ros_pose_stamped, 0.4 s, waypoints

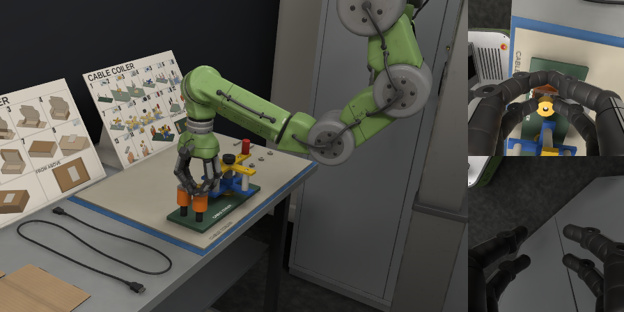R 117 -613 160, 0 1 -100, 65 -76 0, 36, tips 18 -26 147, 18 26 147, -18 26 147, -18 -26 147. L 416 205 122, 0 0 -100, 100 2 0, 0, tips 19 6 143, 18 -4 142, -18 -15 146, -18 15 146. Base. Camera -96 1259 737, 34 -85 -41, -91 -40 7
right_pose: {position: {x: 0.1171, y: -0.6127, z: 0.1602}, orientation: {x: -0.938, y: -0.347, z: -0.003, w: 0.003}}
right_gripper: {position: 0.0360}
right_thumb: {thumb_x: 0.0183, thumb_y: -0.0260, thumb_z: 0.1469}
right_index: {index_x: 0.0184, index_y: 0.0260, index_z: 0.1467}
right_middle: {middle_x: -0.0184, middle_y: 0.0265, middle_z: 0.1466}
right_ring: {ring_x: -0.0184, ring_y: -0.0262, ring_z: 0.1465}
left_pose: {position: {x: 0.4161, y: 0.2050, z: 0.1217}, orientation: {x: 0.701, y: 0.713, z: 0.003, w: 0.000}}
left_gripper: {position: 0.0000}
left_thumb: {thumb_x: 0.0187, thumb_y: 0.0061, thumb_z: 0.1431}
left_index: {index_x: 0.0184, index_y: -0.0040, index_z: 0.1422}
left_middle: {middle_x: -0.0184, middle_y: -0.0150, middle_z: 0.1461}
left_ring: {ring_x: -0.0184, ring_y: 0.0147, ring_z: 0.1460}
base: {forward: 0.0000, left: 0.0000, turn_left: 0.000}

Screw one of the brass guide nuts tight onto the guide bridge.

right_pose: {position: {x: 0.1175, y: -0.6117, z: 0.1608}, orientation: {x: -0.938, y: -0.347, z: -0.003, w: 0.003}}
right_index: {index_x: 0.0184, index_y: 0.0258, index_z: 0.1469}
right_middle: {middle_x: -0.0184, middle_y: 0.0268, middle_z: 0.1469}
right_ring: {ring_x: -0.0184, ring_y: -0.0259, ring_z: 0.1464}
left_pose: {position: {x: 0.4244, y: 0.2020, z: 0.1220}, orientation: {x: 0.847, y: 0.531, z: 0.001, w: 0.001}}
left_thumb: {thumb_x: 0.0186, thumb_y: -0.0093, thumb_z: 0.1342}
left_index: {index_x: 0.0184, index_y: 0.0178, index_z: 0.1286}
left_middle: {middle_x: -0.0184, middle_y: 0.0176, middle_z: 0.1286}
left_ring: {ring_x: -0.0184, ring_y: -0.0181, ring_z: 0.1274}
base: {forward: -0.0002, left: 0.0000, turn_left: 0.000}
